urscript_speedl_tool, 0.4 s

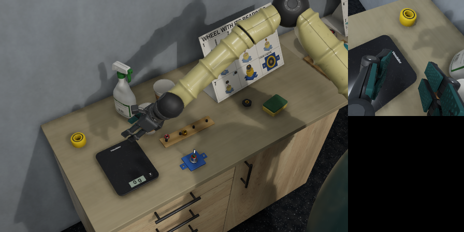R -157 1114 930, -62 76 19, 29 -1 96, 55. Base. Camera 1252, 0 75 67, 100 0 0

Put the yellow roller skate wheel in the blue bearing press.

speedl(in_tool([0.152, -0.021, 0.174, 0.03, 0.04, -0.06]), a=5)
rq_move(93)
set_base([0.000, 0.000, 0.000])
